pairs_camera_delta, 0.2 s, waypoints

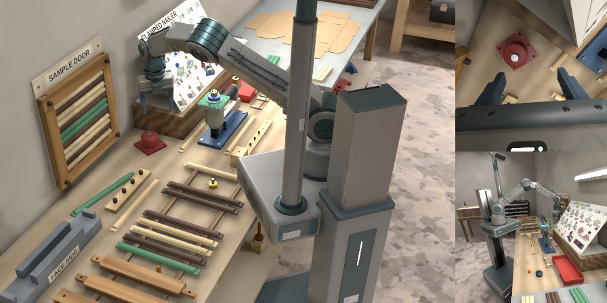R -235 -147 1930, 1 81 59, 97 -15 20, 80. Base. Camera 1179, -1 -81 -59

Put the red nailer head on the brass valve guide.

position x=-29 y=+33 z=+20 rotation rx=+0.0 ry=+6.5 rz=+4.7 | base forward=+0 left=+0 turn_left=+0.0
